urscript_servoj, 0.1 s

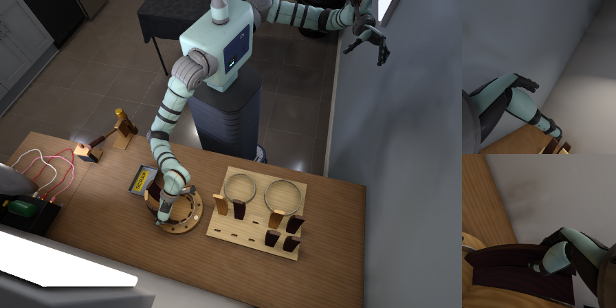R joints -14 42 40 105 37 -114 60, 189 -708 194, -40 -28 -87, 43 -90 9, 7, tips 12 26 104, 17 47 105, 4 46 105. L joints 74 38 -27 92 87 -52 94, 540 -20 603, -4 -98 -22, -99 7 -15, 81, tips 13 10 103, 18 -89 104, 3 -89 105. Torso joints 383. Base. Camera 581 -717 1115, -31 37 -88, 82 57 -5
servoj([-0.2470, 0.7379, 0.6972, 1.8401, 0.6524, -1.9905, 1.0385]) # right
rq_move(232) # right
set_thumb([0.012, 0.026, 0.104]) # right
set_index([0.017, 0.047, 0.105]) # right
set_middle([0.004, 0.046, 0.105]) # right
servoj([1.2829, 0.6545, -0.4726, 1.6106, 1.5146, -0.9126, 1.6389]) # left
rq_move(0) # left
set_thumb([0.013, 0.010, 0.103]) # left
set_index([0.018, -0.089, 0.104]) # left
set_middle([0.003, -0.089, 0.105]) # left
set_torso([0.383])
set_base([0.000, 0.000, 0.0000])

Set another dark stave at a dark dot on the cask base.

servoj([-0.2623, 0.7447, 0.6832, 1.8368, 0.6544, -1.9756, 1.0549]) # right
rq_move(255) # right
set_thumb([0.014, 0.039, 0.100]) # right
set_index([0.017, 0.038, 0.101]) # right
set_middle([0.004, 0.041, 0.104]) # right
servoj([1.2846, 0.6549, -0.4723, 1.6102, 1.5156, -0.9135, 1.6397]) # left
set_base([0.000, 0.000, 0.0002])
